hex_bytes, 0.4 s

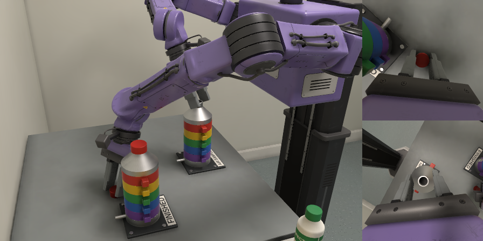R 49 337 828, 38 89 -24, -52 -1 -86, 46. L -163 511 675, -22 93 -29, -79 0 61, 32. Base. Camera 1331, 0 43 90, 100 0 0

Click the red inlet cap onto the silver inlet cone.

78477B65C7AF7DA8B95397CF7BD5F77E97FF838FFF800800800
